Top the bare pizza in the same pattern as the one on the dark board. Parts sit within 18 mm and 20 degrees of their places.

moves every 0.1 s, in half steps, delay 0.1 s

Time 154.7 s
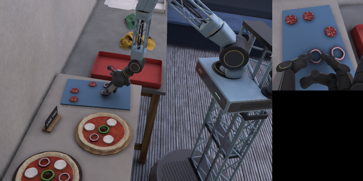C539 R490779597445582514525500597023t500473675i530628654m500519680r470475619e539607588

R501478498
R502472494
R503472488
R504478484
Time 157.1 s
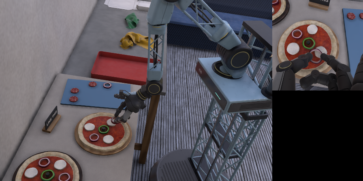C539 R509769525443582499498499600023t500473675i530628654m500519680r470475619e544597537

R511536457
R505538478
R502532490
R502522496e488522486
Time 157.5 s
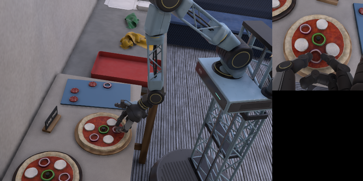C539 R510775518444583498497500600023t500473675i530628654m500519680r470475619e540603532

Re496510490
R500502500
hold
hold
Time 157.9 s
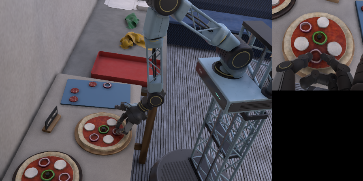C539 R510777518444582498496500600023t500473675i530628654m500519680r470475619e539606531

Rt500498502m500504500
Rt500496502m500503499
Rt500495502m500503499
Rt500498501m500504499
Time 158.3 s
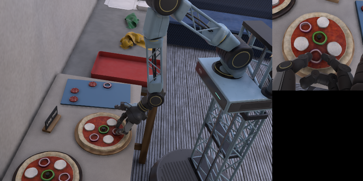C539 R510777518444583498496500600027t500471676i530628654m500521679r470475619e539606531

Rt500500499
Rt500502499m500504500
Rm500503500
hold
